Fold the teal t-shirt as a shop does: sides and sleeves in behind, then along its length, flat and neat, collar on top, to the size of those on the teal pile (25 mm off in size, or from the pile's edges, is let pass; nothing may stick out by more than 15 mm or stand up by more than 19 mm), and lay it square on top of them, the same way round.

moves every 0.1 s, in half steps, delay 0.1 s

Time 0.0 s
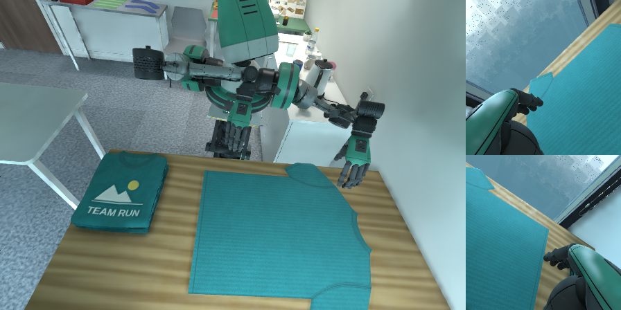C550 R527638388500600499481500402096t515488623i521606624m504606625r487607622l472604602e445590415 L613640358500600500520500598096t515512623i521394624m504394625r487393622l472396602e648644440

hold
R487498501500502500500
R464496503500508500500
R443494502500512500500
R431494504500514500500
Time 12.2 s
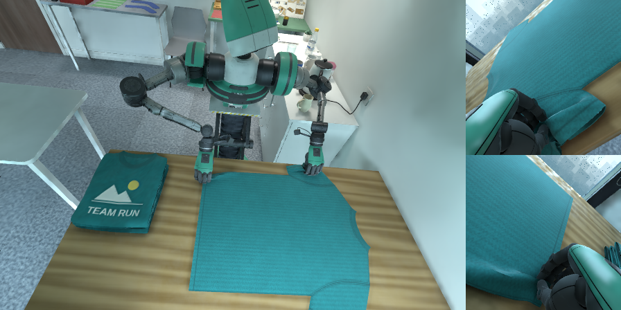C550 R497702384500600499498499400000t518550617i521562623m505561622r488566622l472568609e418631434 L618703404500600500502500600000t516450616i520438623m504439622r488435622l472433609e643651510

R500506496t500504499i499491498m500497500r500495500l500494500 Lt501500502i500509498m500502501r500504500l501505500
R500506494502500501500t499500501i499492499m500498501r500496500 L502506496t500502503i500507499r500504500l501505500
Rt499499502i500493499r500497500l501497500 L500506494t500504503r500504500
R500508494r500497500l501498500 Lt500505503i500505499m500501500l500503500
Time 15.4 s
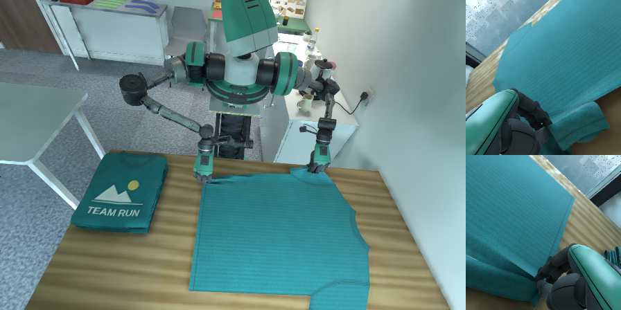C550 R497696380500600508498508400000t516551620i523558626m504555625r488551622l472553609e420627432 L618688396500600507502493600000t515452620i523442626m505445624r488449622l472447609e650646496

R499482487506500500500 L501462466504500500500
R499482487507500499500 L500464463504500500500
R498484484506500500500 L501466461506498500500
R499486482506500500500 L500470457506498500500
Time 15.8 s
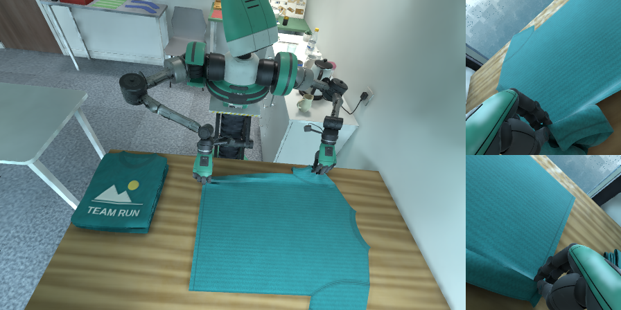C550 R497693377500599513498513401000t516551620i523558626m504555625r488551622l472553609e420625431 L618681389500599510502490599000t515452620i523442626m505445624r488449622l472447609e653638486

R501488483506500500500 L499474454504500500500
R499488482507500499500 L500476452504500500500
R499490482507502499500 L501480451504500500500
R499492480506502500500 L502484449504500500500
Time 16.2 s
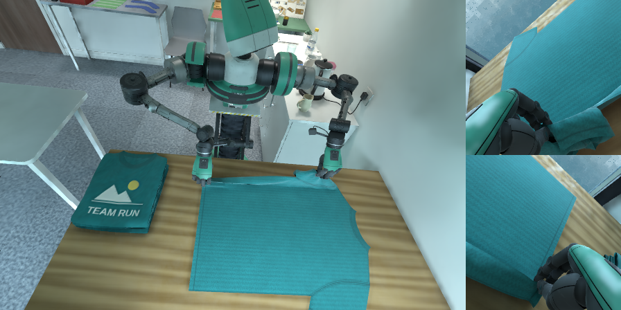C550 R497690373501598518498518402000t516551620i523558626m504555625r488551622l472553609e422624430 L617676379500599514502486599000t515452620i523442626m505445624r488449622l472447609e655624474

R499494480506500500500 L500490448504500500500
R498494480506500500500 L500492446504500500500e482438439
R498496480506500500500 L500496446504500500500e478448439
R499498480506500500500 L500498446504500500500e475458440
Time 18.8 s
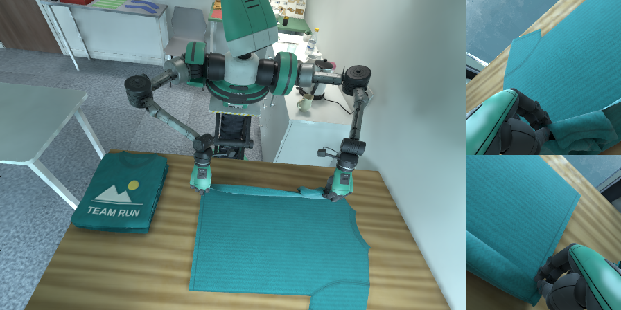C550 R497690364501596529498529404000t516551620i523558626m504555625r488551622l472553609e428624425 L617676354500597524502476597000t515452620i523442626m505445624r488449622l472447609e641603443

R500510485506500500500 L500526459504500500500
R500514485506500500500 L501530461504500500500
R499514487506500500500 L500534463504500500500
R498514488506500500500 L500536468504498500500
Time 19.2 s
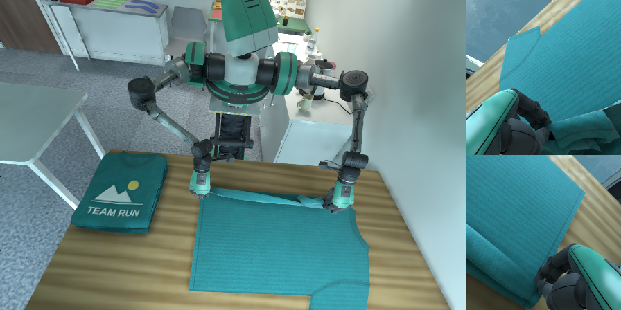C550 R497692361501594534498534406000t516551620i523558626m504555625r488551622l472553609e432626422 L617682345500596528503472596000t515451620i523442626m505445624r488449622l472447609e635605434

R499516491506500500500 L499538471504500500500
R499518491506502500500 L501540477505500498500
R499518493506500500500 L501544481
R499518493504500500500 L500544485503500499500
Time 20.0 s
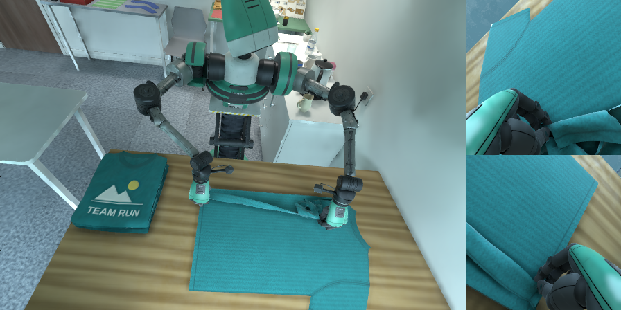C550 R496699358500591542498542409000t516551620i523558626m504555625r488551622l472553609e436629420 L616700338500594534502466594000t515451620i523442626m505445624r488449622l472447609e622613421

hold
hold
hold
L500500500
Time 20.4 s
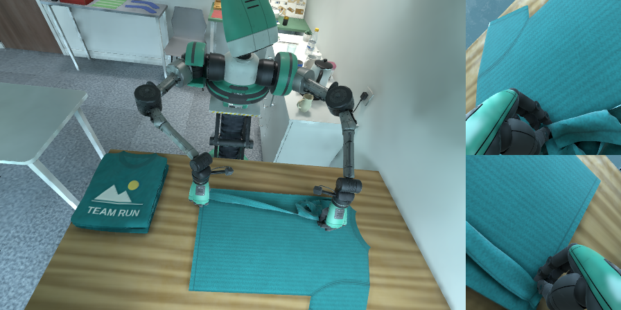C550 R496699358500591542498542409000t516551620i523558626m504555625r488551622l472553609e436629420 L616700338501594535502465594000t515451620i523442626m505445624r488449622l472447609e622612421

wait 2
R502500501496500498500t506530480i496474487 L500500500498500499500t506468479i496526487m500512494
R502500501492500499500t503517491i497482493m500493497r500503500l500503500 L500500500496500500500t503481490i497518493m500507497r500497500l500497500
R500500500489500500500t500495502i498495498m500501500r500507500l500506500 L499498497493500501500t501503501i498505498m499500500r500493500l500494500
R501500498487500501500t499485504i498500499m500503500r500507500 L499498497491500501500t500513504i498500500m500497501r500493500l500493500
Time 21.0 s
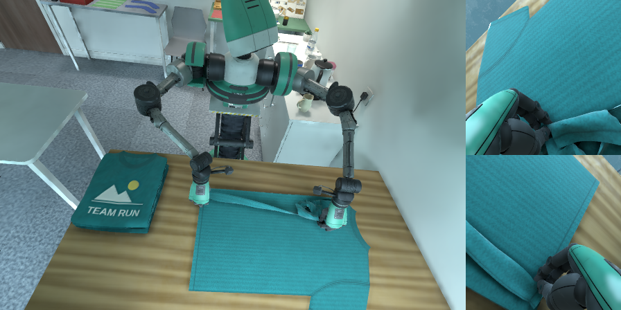C550 R496700358501592539498539408000t516551620i523558626m504555625r488552622l472554609e435629421 L616700338500594533502467594000t515451620i523442626m504445624r488448622l472446609e623612422

R502500496484500502500t500478505i498504499m501507500r500509500l500508500 L499498497491500501500t500519505i498496500m500492501r500491500l500492500
R500500496480500501500t501482504i498500499m501503500r500503500l501503500 L500498496489500500500i499499499m500495500r500497500l500496500
R500500496480500501500t500487501i499506500m500506500r500506500l500507500 L500498494487500499500t500512501i500494499m500493500r500494500l501493500
R499500493480500501500t500497500i500502500m500502500r500503500l500504500 L500500494487500501500t500501500i500499500m500499500r500499500l501498500
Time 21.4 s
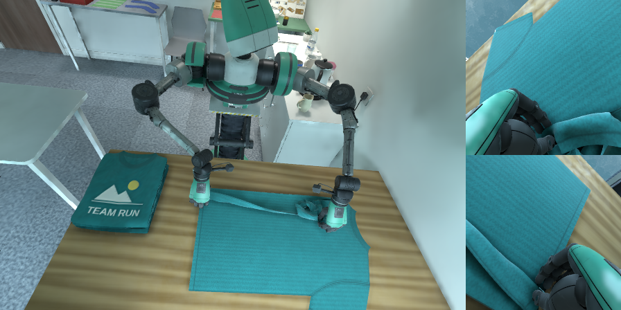C550 R496700357500596528498528404014t515532625i520560625m504561625r488560622l472561609e432629422 L616700336500597526502474597015t515469625i521440625m504439625r488439622l472438609e625610423

R500498489480500501500t500497500i501506500m500506500r500507500l500507500 L499498491485500500500t500503499i500494500m500495500r500494500l500494500
R500498485481500499500t500499500i501503500m500503500r500503500l500504500 L500496489485500500500t500501499i500497500m500498500r500497500l500497500
R501500483481500499500t500497500i500504500m500504500r500504500l500504500e495496502 L499496487485500500500t500503500i500496500m500496500r500495500l500495500
R500500478480500501500t500498500 L500496485487500501500
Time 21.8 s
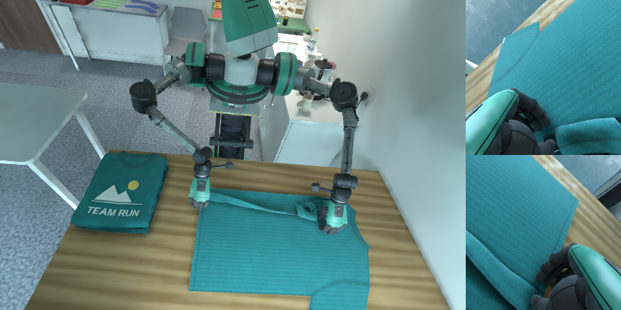C550 R496700353500599514498514401023t515528624i521565625m504566625r488566622l472568609e431629423 L616700334500599516502484599022t515472624i521435625m504434625r488434622l472433609e626609425

R499498476480500501500 L499496482487500501500
R501498472482500501500 L499496480485500500500t500501500i500499500
R500500470487500501500 L498498478485500500500
R498500467 L499496476485500500500
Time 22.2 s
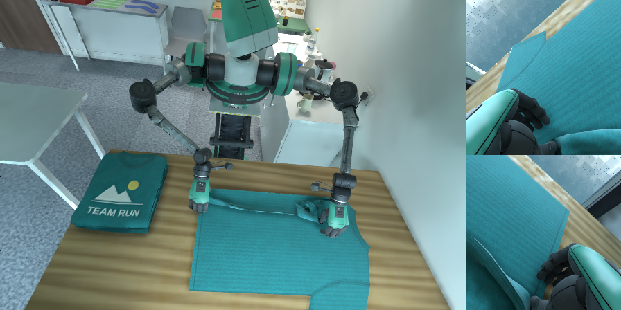C550 R496700348500600501498501400026t515526624i521567625m504567625r488568622l472569609e431629423 L616699330500600506502494600026t515473625i521433625m504433625r488432622l473430609e626609425

R498498467 L500494474
R500492470 L499490476
R501482472 L500484478
R497472475 L501476483
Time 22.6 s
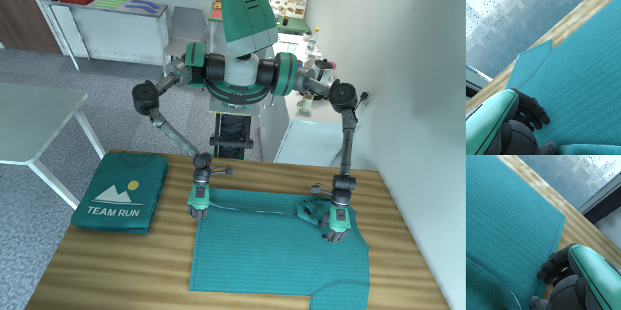C550 R496699341500600500498500400026t515526624i521567625m504567625r488568622l472569609e434629421 L616698324500600501502499600026t515474624i521433625m504433625r488432622l473430609e624611423

R498462480 L499466487
R499456487 L497460490
R501452492 L500456494
R501456498 L501458498
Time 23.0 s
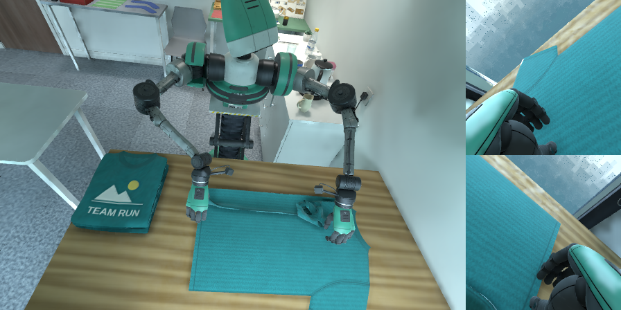C550 R496691337500600500498500400026t515526624i521567625m504567625r488568622l472569609e435626420 L616691322500600501502499600026t515474624i521433625m504433625r488432622l473430609e624609423

R500470500 L500472500
R499488502
hold
hold
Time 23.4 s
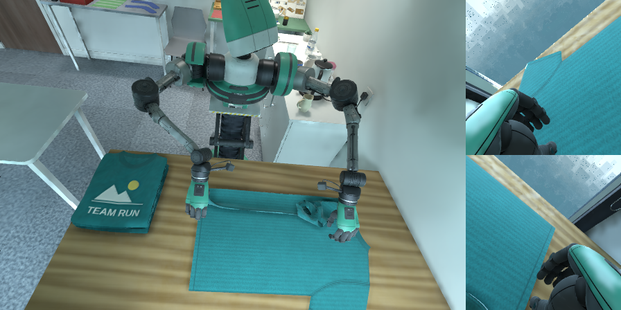C550 R496686337500600500498500400026t515526624i521567625m504567625r488568622l472569609e435624420 L616686321500600501502499600026t515474624i521433625m504433625r488432622l473430609e625608424

hold
R500498500
hold
R502496501
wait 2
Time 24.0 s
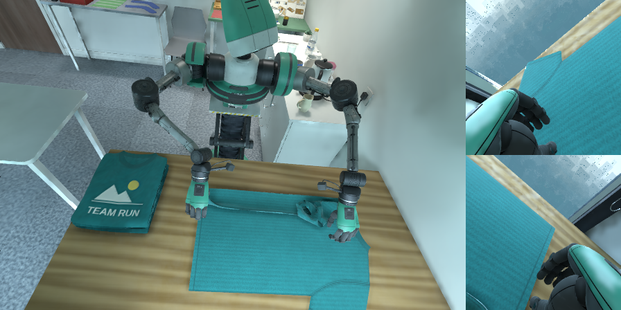C550 R496686337500600500498500400026t515526624i521567625m504567625r488568622l472569609e435624420 L616686321500600501502499600026t515474624i521433625m504433625r488432622l473430609e625608424

hold
R501500509t500503499r500499500l500499500 L502500516
R502500520t501509498i500497499m500498499r500497500l500498500 L502500531
R503498529t500501500i500499500m500499500 L504498543
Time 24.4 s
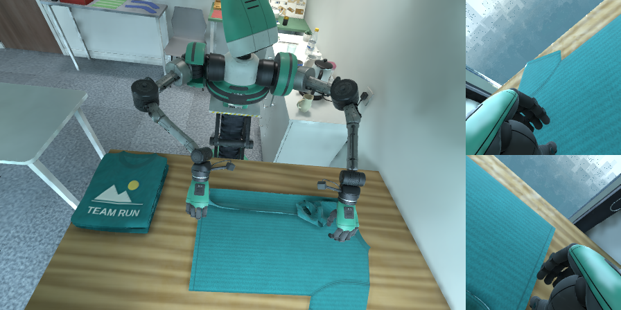C550 R497686339500600500498500400023t515529624i521566625m504567625r488567622l472569609e434624421 L616687324500600501502499600026t515474624i521433625m504433625r488432622l473430609e626606426

R503498534t501511497i500495499m500497499r500497500l501497500 L504496547t500501500i500499500m500499500l500499500
R504500538t499498501i500501501m500499501 L507498552
R506500539t499501501i500497501m500496501r500497500l500497500 L506500554e520466534
R504500538t500498501i500500501m500500501r500498500l500498500 L505500556e519468534
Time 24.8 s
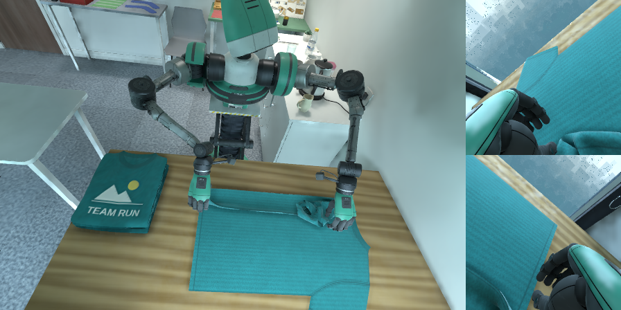C550 R497686346500600500498500400017t515532624i521565625m504565625r488564622l473565609e430624423 L618686334500600500502500600028t515474624i521432625m504432625r488432622l473429609e631599433

R506502539t501513496i500492498m500496498 L505498556r500499500e517466537
R503504540t500500501i500498500m500498500l500499500 L505500556e517472537
R504504538t500504499i500496499m500497499r500499500 L502500553e516476535
R504512538t499493502i500502501m500500501 L501508555501502503500e515482532
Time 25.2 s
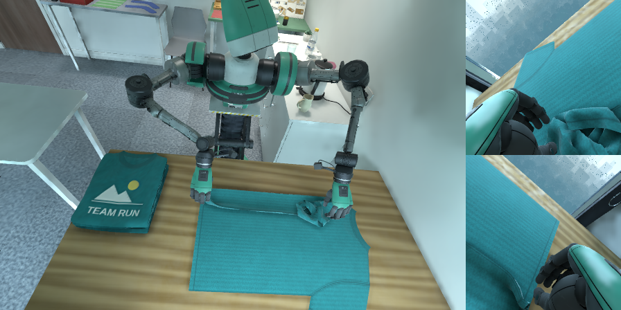C550 R498687354500600499498499400010t515536624i521560625m504561625r488562622l472564609e427624425 L619686345500600500501500600028t515474624i521432625m504432625r488431622l473429609e635593440

R504518536m500499500 L502512553e510480528
R504524532 L504520549e505486519
R501524524 L501526539
R499526517 L500530526
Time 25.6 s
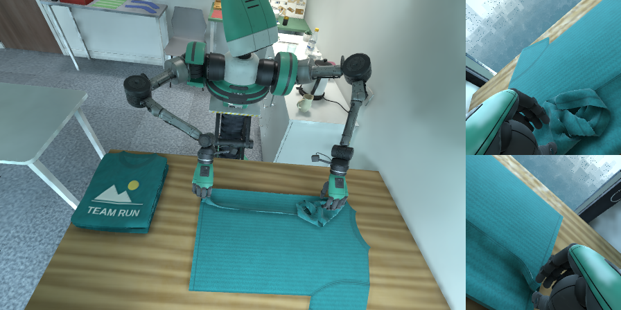C550 R499691361500600500498500400013t515533624i521561625m504561625r488561622l472564609e426625427 L619690355499600500502500600028t515474624i521432625m504432625r488431622l473429609e636590444

R501522509 L499526513
R500520504 L500526506
R499516502 L501524503
R500510500 L500514500e497506490
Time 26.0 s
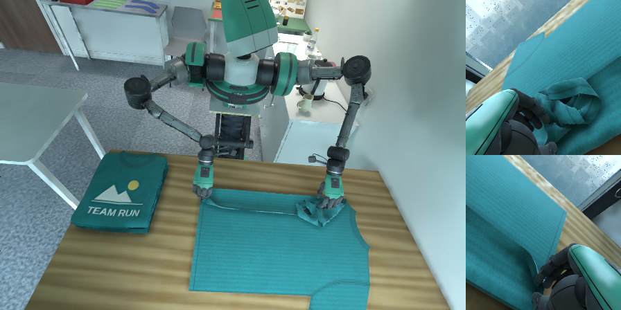C550 R499695362500600500498500400014t515533624i521561625m504560625r488561622l472564609e425627427 L619696357499600500502500600028t515475624i521432625m504432625r488431622l473429609e637593444

L500504500e496498494
Le497498497
hold
hold
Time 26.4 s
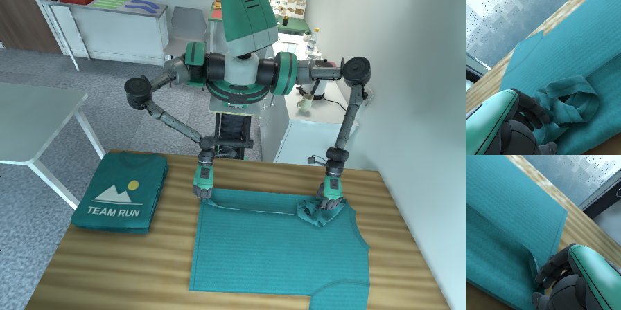C550 R499696362500600500498500400014t515533624i521561625m504560625r488561622l472564609e426627427 L619696357500600500502500600028t515475624i521432625m504432625r488431622l473429609e637593443

hold
R499504502 L497504501
R499508502 L495508502
R499512502 L494512504
R500510500 L497512503
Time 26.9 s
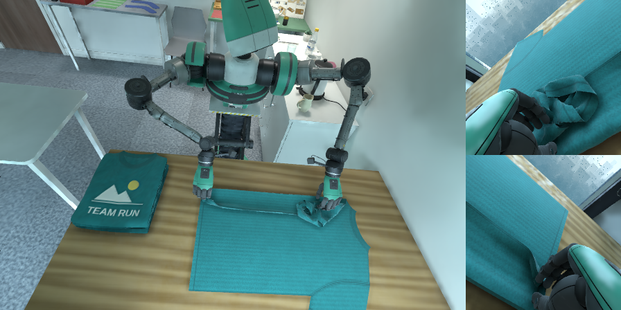C550 R499697362500600500498500400014t515533624i521561625m504560625r488561622l472564609e426628427 L619697357500600500502500600028t515475624i521432625m504432625r488431622l473429609e638595443

R501510498 L499512502
R500508496 L500508500
R499506491 L500504500
R499504487 Lt500498500i500502500m500502500r500502500l500502500
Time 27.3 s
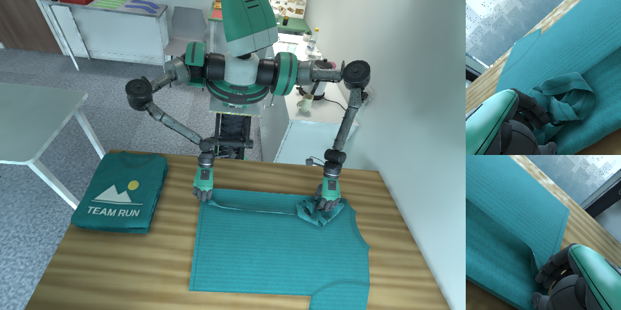C550 R499699361500600500498500400014t515533624i521561625m504560625r488561622l472564609e426629426 L618700357500600500502500600028t515475624i521432625m504432625r488431622l473429609e639597443

R501502483 L501500503t501491498i500504499m500502499r500506500l500505500
R501500483 Lt502479494i500510497m500505498l500505500
R499498480 L500500504t504466486i499517495m500509497r500505500l500505500
R498498478 Lt505463480i499520492m500512496
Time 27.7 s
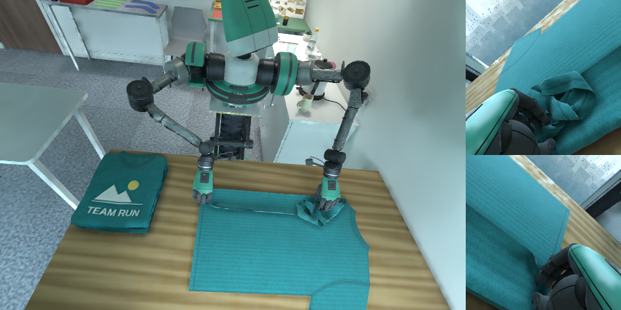C550 R499700358500600500498500400013t515533624i521561625m504560625r488561622l472564609e428629425 L619700357500600500502500600010t516461621i521438623m504435624r488436622l472434609e639597443

R499498476 L498500504t504472483i499517493m501511496r500503500l500503500
R499500476 L498500504t504477486i500520492r500503500l500503500
R499500476 L500500506i500521492m501508498r500503500l500503500
R499500476 Lt504477486i499522491m500509497r500503500l500503500
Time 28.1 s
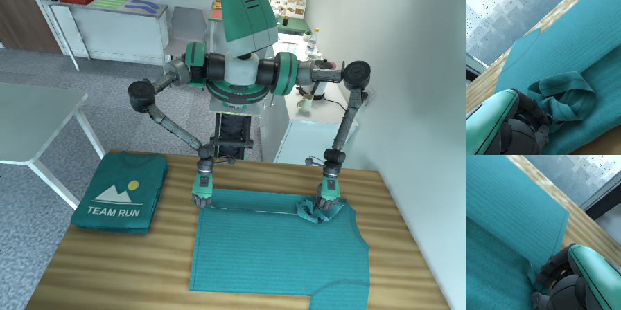C550 R499699353500600500498500400014t515533624i521561625m504560625r488561622l472564609e430629424 L619700358500600500502500600000t517449617i523440624m505441622r488440622l472438609e640597444

R500498474 L500498504t504477485i496522490m500510497r500503500l500503500
R500500474 Lt504476485i496523490m500510496r500504500l500504500
R499500471 L500498504t506476484i499525489m501511496
R499500471 L500500504
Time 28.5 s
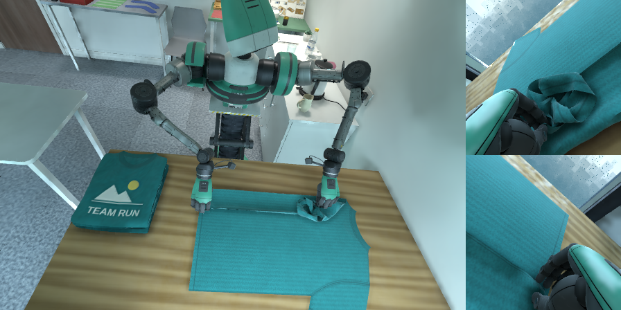C550 R499700347500600500498500400014t515532624i521561625m504560625r488561622l472564609e433629422 L619700359500600500502500600000t515448617i521439625m504441624r488444622l472442609e640597445

R499498471 L500500504t505475483i497526488m501512495r500502500l500502500
R499498471
R499498471 Li496526488m500512494
R500496474 L499500502t505474482i497527488r500501500
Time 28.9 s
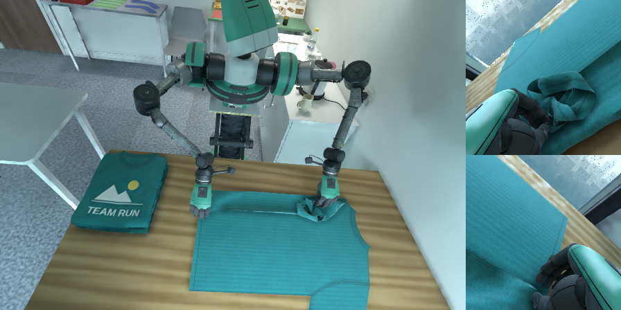C550 R498699341500600500498500400014t515532624i521561625m504560625r488561622l472564609e436630420 L619700359500600500502500600000t516448617i522440625m505443624r488446622l472444609e641597446

R498494478
R499492482 Lm501512494l501501500
R500494489 Lt505473482r500501500
hold
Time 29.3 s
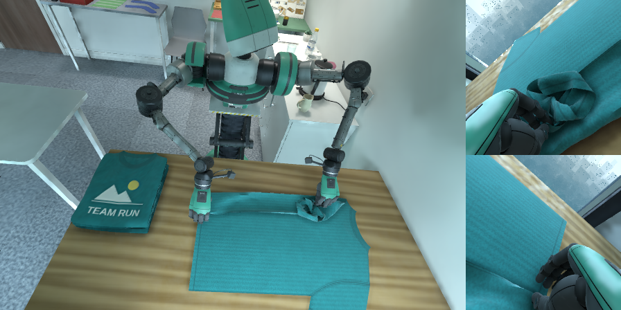C550 R498698337500600500498500400014t515532624i521561625m504560625r488561622l472564609e438630419 L619700360500600500502500600000t517448618i523440625m504443624r488447622l472445609e641598446

R500498500 Li496527487m501513494
Lt505473481i496528487r500501500l500501500
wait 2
L501488498
L503478499m499514493
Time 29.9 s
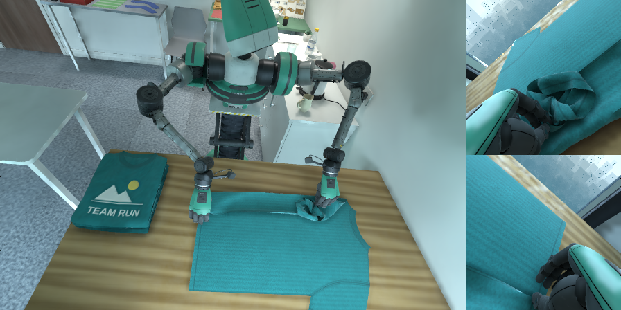C550 R498698337500600500498500400014t515532624i521561625m504560625r488561622l472564609e438630419 L619699360500600500502500600000t517448618i523440626m505443625r488448622l473446609e640597446

L503468497
L504466495t505472480
L507460492i496529487r500501500l500501500
L510456491i496529486e489474506
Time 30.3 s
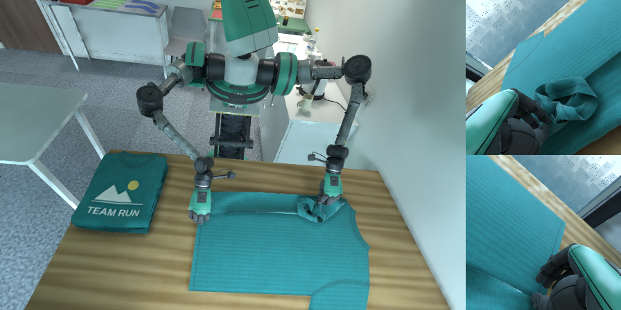C550 R498698337500600500498500400014t515532624i521561625m504560625r488561622l472564609e438630419 L620693359499600500502500600000t517447618i523440626m502445624r488448622l473446609e637590446

L511452489e505490519
L513450488t505471480e514500523
L518446483501498498500e513502521
L518446482i496530486e512504518
